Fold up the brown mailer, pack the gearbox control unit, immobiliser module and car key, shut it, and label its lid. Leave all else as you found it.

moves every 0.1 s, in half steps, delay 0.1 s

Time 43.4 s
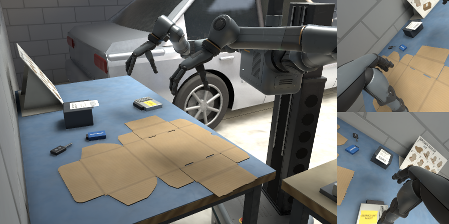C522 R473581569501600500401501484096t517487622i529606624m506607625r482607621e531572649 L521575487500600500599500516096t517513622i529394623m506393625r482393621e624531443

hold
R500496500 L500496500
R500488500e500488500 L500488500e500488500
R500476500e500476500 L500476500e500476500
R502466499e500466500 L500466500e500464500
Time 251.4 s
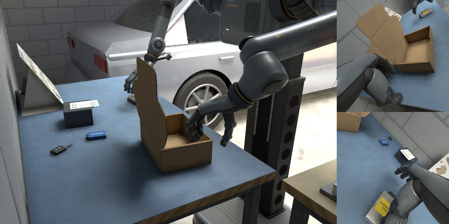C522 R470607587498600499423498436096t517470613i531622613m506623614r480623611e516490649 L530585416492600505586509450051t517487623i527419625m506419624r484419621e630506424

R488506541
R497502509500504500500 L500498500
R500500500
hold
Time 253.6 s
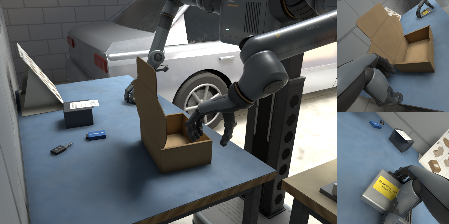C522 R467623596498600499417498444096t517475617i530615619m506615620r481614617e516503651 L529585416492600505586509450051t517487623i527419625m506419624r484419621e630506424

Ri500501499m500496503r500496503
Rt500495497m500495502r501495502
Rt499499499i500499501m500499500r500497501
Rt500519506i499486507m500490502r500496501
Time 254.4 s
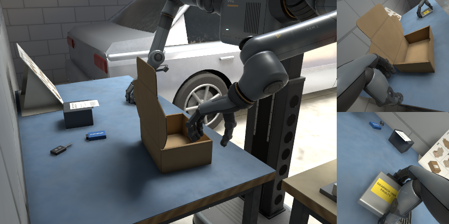C522 R467622596497600498417497444096t516489621i529606623m506604624r482605621e516503651 L530585416492600505586509450051t517487623i527419625m506419624r484419621e630506424

Rt502531503i499479505
Ri499479505r500496501
Rt502532503i499479504r500496501
hold
R499498498
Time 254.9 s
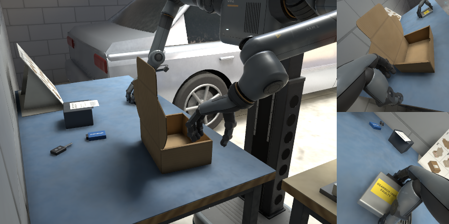C522 R467622596497600498417497444096t516489621i529606623m506604625r482604621e516503651 L530585416492600505586509450051t517487623i527419625m506419624r484419621e630506424

R496484493
R495464485
R499446482
R504446484
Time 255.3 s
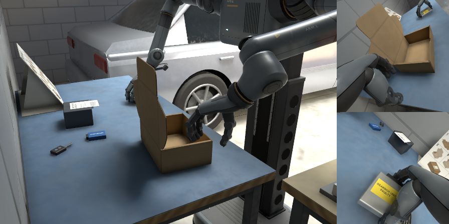C522 R466619594498600498417498444096t516489622i529606623m506604625r482604621e516500651 L529585416493600505586509450051t517487623i527419625m506419624r484419621e630506424

R504468493
hold
hold
hold
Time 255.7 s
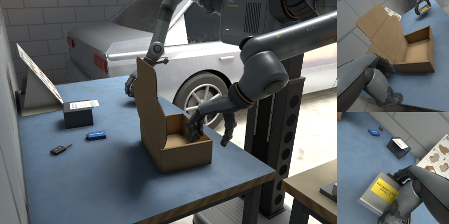C522 R467612592498600499417498444096t517490622i529607623m506605624r482605621e516494650 L530585416492600505586509450051t517487623i527419625m506419624r484419621e630506424

R514484458500484500500
R531470417500470500500
R539464400500464500500
R539464400501464502500
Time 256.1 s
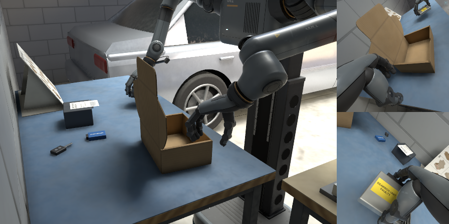C522 R470610584499600498424498435096t518490622i529608622m506606624r482606621e515494650 L529585416492600505586509450051t517487623i527419625m506419624r484419621e630506424

R537464401501462502500
R535466402500462500500
R535468403500464500500t500530502i498476505m500484501
R535466403501464502500
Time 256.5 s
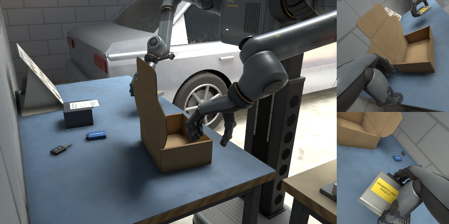C522 R477603562499600498445498417096t518490622i529608622m506606624r482606621e512498648 L529585416492600505586509450051t517487623i527419625m506419624r484419621e630506424

R537466403501462502500e455516462
R537470403501462502500
R535474402499466502500
R532480400498470501500
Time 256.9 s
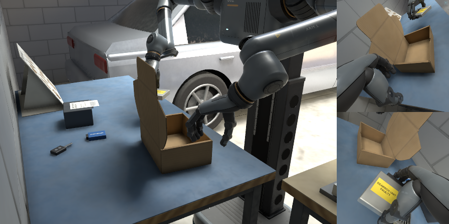C522 R484597543500600498466498406096t517490622i529608622m506606624r482606621e502503640 L529585416492600505586509450051t517487623i527419625m506419624r484419621e630506424

R530486399500474500500
R531492396500476500500
R531494396498476501500
R529496397498476501500t499529502i499476505r500493502e459518402
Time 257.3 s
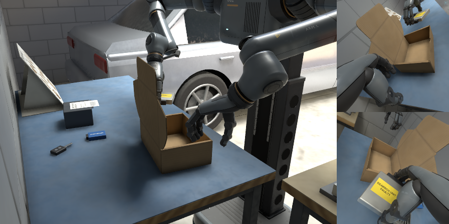C522 R491594517500600498490498401096t517490622i529608622m506606624r482606621e490510624 L529585416492600505586509450051t517487623i527419625m506419624r484419621e630506424

R530496399500478500500e465510393
R530496399500478500500e474504393
R530496399498476501500
R529496397498476501500
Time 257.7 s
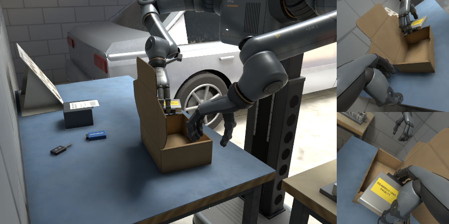C522 R497594494501600499508499400096t517490622i529608622m506606624r482606621e482513601 L529585416492600505586509450051t517487623i527419625m506419624r484419621e630506424

R531498396498478501500
R530498405498480501500
R518496442498486501500
R505494482
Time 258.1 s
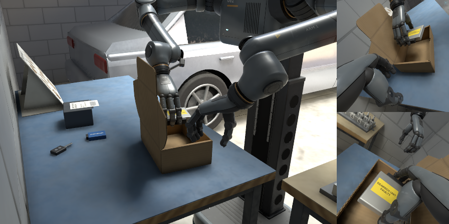C522 R503595472501600498525498403096t517490622i529608622m506606624r482606621e481512577 L529585416492600505586509450051t517487623i527419625m506419624r484419621e630506424

hold
Rt499529502i499476505r500494502
Ri499476505
Ri499475505
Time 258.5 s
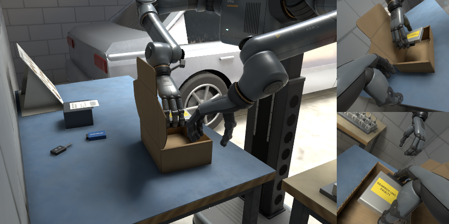C522 R503594469501600498527497404096t517490622i529608622m506606624r482606621e481512575 L529585416492600505586509450051t517487623i527419625m506419624r484419621e630506424

R499520498
R498556501
R497578503e510544484
R497576503
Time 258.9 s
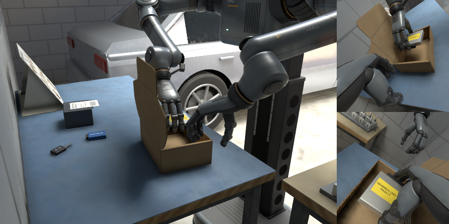C522 R503600469501600498527497404096t517490622i529608622m506606624r482606621e482516574 L530585416492600505586509450051t517487623i527419625m506419624r484419621e630506424

R498568501
R502562499
R502550499
R501538502
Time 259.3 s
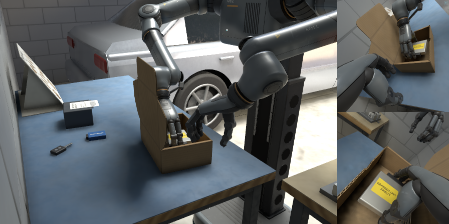C522 R503616469501600498527498404096t517490622i529608622m506606624r482606621e485525571 L529585416492600505586509450051t517487623i527419625m506419624r484419621e630506424

R501522502
R500508500
hold
hold
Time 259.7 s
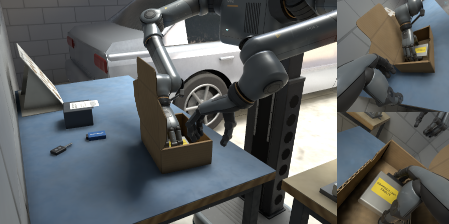C522 R503621469500600498527498404096t516490622i529608622m506606624r482606622e486529570 L529585416492600505586509450051t517487623i527419625m506419624r484419621e630506424

hold
R501504502t499514503i499488504m500492501r500497501
Rt500501500i500499500m500500501r500501500
Rt500499500i500501499m500501500
Ri500501499m500502500r500502499
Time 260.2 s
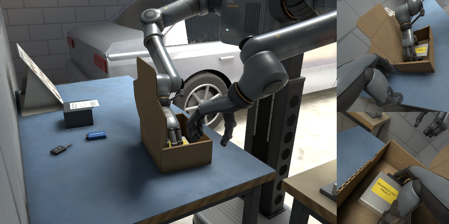C522 R503621469500600498527498404096t516488622i529609622m506606624r482606622e486529570 L530585416492600505586509450051t517487623i527419625m506419624r484419621e630506424

Rt500499500i500502499m500502499r500502498
Rt500499500i500503499m500503499r500503498
Rt501492497i501509494m500509495r499509495
R500502500t501489494i501509493m500507495r499508495
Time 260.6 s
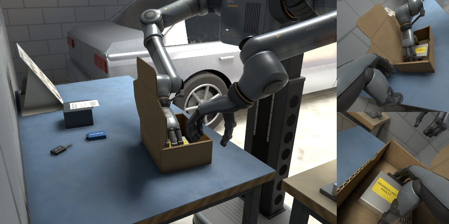C522 R503622469500600497527497404096t516486621i530611621m506609624r482609620e486529570 L529585416492600505586509450051t517487623i527419625m506419624r484419621e630506424

Rt501489493i501505496m500504497r500505497
Rt500496497i500500501r500499500
Rt500502501i500497503r500499501
Ri499496503
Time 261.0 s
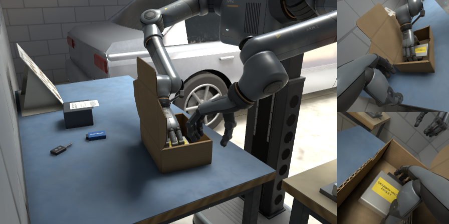C522 R503622469500600498527498404096t517478617i531619616m506616619r481616616e486529570 L529585416492600505586509450051t517487623i527419625m506419624r484419621e630506424

Rt500502501i500496502
hold
hold
R500454500t500503501i499494503m500495503r501494503
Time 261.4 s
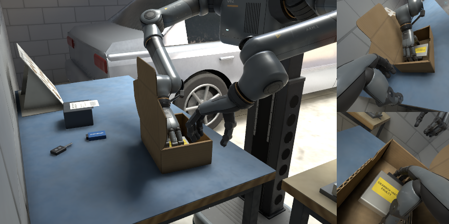C522 R503622469500600497527497404096t517479618i530614619m506616620r481615617e486529570 L529585416492600505586509450051t517487623i527419625m506419624r484419621e630506424

R498410501t500508505i499489506m500489505r501488505
R499392502t500510505i499489505m500488504r501488504e477426515
R501396504502500499500t499511504i499489503m500489502r501490502
R500394500t499511502i499489501m500490500r501490500
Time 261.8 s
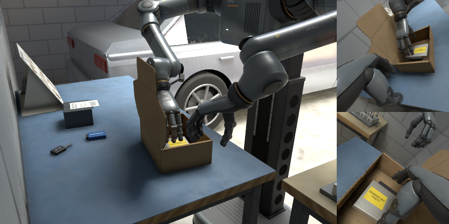C522 R502604469500600497527497404096t517487622i529603625m506604624r482603621e483520573 L529585416492600505586509450051t517487623i527419625m506419624r484419621e630506424

R500394500t500509501i499491499m500487500r501488500
R500396500501500502500t500504500m500494500r501490500
R501396502t500505500i500500499m500494500r500495500
R499396502501500502500t500506500i500498500m500496500r500498500e500434515
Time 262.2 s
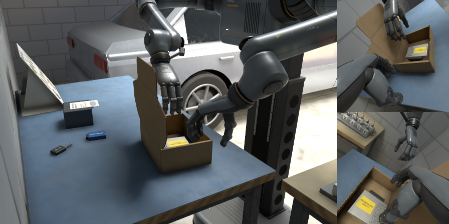C522 R503581469500600497527498404078t517497623i528591625m506593624r484590621e481505576 L529585416492600505586509450051t517487623i527419625m506419624r484419621e630506424

R498394501501500502500t500507500e503436516
R500396500501500502500t500506500i500496500e506442513
R500398500501500502500t500514500i499491500m500496500
R494398502t500501500i500499500m500500501
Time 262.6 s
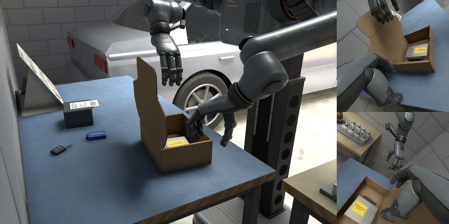C522 R503558469498600497527498404067t517505623i527588625m506589624r484589621e481492580 L529585416492600505586509450051t517487623i527419625m506419624r484419621e630506424

R481402506499500502500t500497500i500502500m500501500
R453428517498500507500m500502500
R422458526497500509500i500502500
R405482531497500509500e500496542
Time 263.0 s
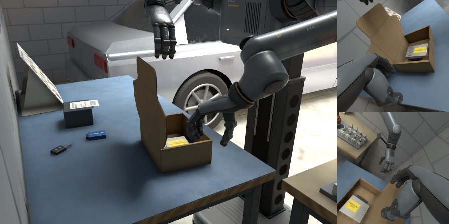C522 R496539472495600496527497404067t517505623i527588625m506589624r484589621e483484585 L530585416492600505586509450051t517487623i527419625m506419624r484419621e630506424

R402496534497500509500
R402500534497500511500
R402502534497500511500
R403500532495500512500
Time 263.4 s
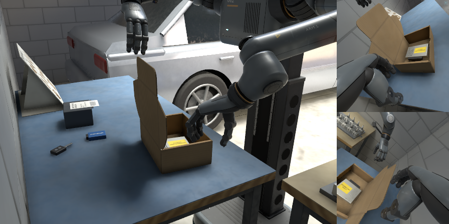C522 R474538480487599493527497404068t517505623i527588625m506589624r484589621e483485594 L529585416492600505586509450051t517487623i527419625m506419624r484419621e630506424

R402500534495500510500
R400502535497500509500e501506518
R402502534497500511500
R403502532495500512500
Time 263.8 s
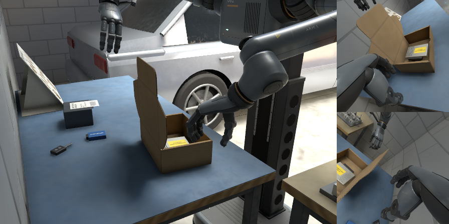C522 R452538488479597490528496404068t517505623i527588625m506589624r484589621e483488599 L529585416492600505586509450051t517487623i527419625m506419624r484419621e630506424

R409510530495500510500
R424540525497500509500
R447570518498500507500
R474592510e495534497
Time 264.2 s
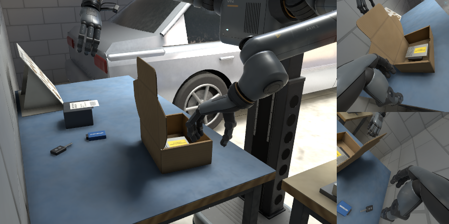C522 R434544495472595487528495404068t517505623i527588625m506589624r484589621e482492600 L529585416492600505586509450051t517487623i527419625m506419624r484419621e630506424

R492602502499500502500e497532497
R502604499499500502500
R504604499
R502604499499500502500
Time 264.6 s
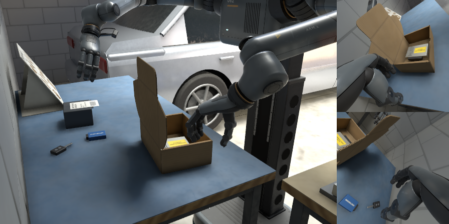C522 R432566495471595486528495404068t517505623i527588625m506589624r484589621e481500599 L530585416492600505586509450051t517487623i527419625m506419624r484419621e630506424

R501606502e500542487
R502604499
R502604499499500502500
R502606499
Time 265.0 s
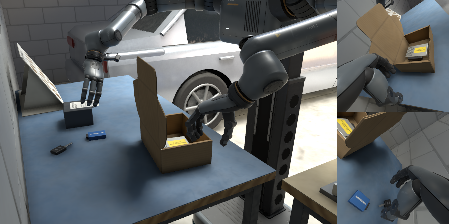C522 R432589495470594486528495404068t517505623i527588625m506589624r484589621e481511596 L529585416492600505586509450051t517487623i527419625m506419624r484419621e630505424

R500596500e508554477
R500560500e505532484
Re503510497
R500496500
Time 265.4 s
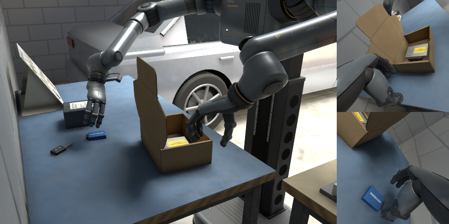C522 R432606495469594486528495404068t517505623i527588625m506589624r484589621e482522591 L529585416492600505586509450051t517487623i527419625m506419624r484419621e630506424

hold
hold
hold
hold
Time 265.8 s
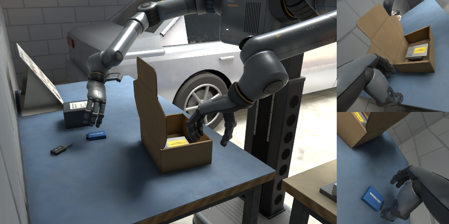C522 R432606496469594486528495404068t517505623i527588625m506589624r484589621e482522591 L530585416492600505586509450051t517487623i527419625m506419624r484419621e630506424

R499498498
hold
hold
hold
R499530502498498501500
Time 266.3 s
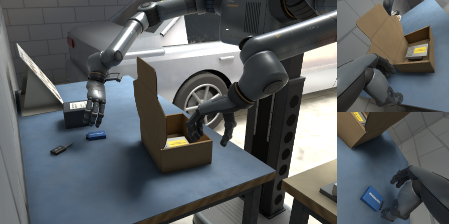C522 R432606495469594486528495404068t517505623i527588625m506589624r484589621e482522591 L530585416492600505586509450051t517487623i527419625m506419624r484419621e630506424

R499558502498496501500
R501566504
R500552500
R500540500
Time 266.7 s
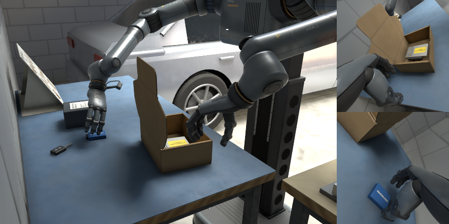C522 R432615496469594485530495405068t517505623i527588625m506589624r484589621e484529588 L529585416492600505586509450051t517487623i527419625m506419624r484419621e630506424

R500526500
R500514500
hold
hold
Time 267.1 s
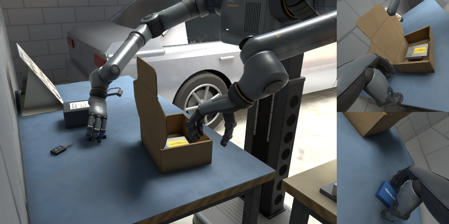C522 R432621496469594485530495405068t516504623i527588625m506589624r484589621e486534586 L530585416492600505586509450051t517487623i527419625m506419624r484419621e630506424

hold
Rt501507500i500496500m500495500r500495500
hold
Ri500496500m500495500r500495500
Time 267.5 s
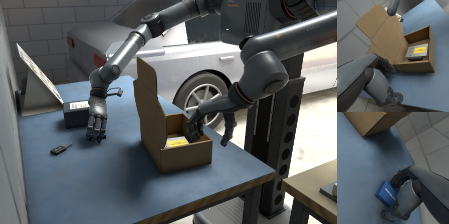C522 R432621496468594486530495405067t517504623i527588625m506588624r484588621e486533585 L530585416492600505586509450051t517487623i527419625m506419624r484419621e630506424

Rt500506500i500495500m500495500r500495500
Rt501506500m500495500r500495500
Ri500495500m500495500r500495500
Rt501506500i500495500m500495500r500495500
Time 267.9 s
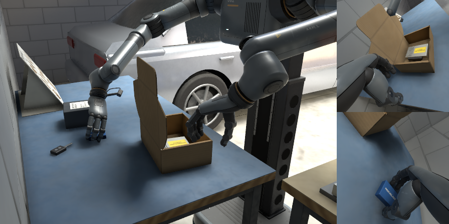C522 R432621496468594485530495405057t516509623i527584625m506581624r484581621e486534585 L530585416492600505586509450051t517487623i527419625m506419624r484419621e630506424

Rm500495500r500495500
Rt501505501i500495500m500495500r500495500
Rt501505501m500495500r500495500
Ri500495500m500495500r500495500
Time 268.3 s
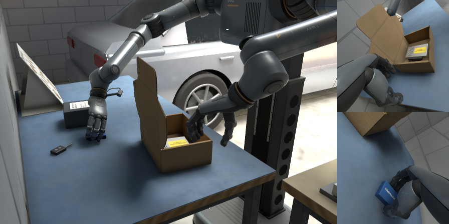C522 R432621496469594485530495405049t516513623i527581625m506575624r485575621e486534585 L530585416492600505586509450051t517487623i527419625m506419624r484419621e630506424

Rt501505500i500495500m500495500r500495500
Rt501500500i500495500m500501500r500495500
Ri499495500m500501500r500495500
Ri499494500r500495500
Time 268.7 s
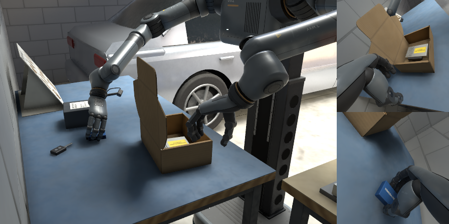C522 R432621496468594485530495405044t516514624i526576625m506572625r485569621e486533585 L530585416492600505586509450051t517487623i527419625m506419624r484419621e630506424

Ri499494500r500495500
Ri499494500r500495500
Ri499493500r500495500
Ri499492500r500495500
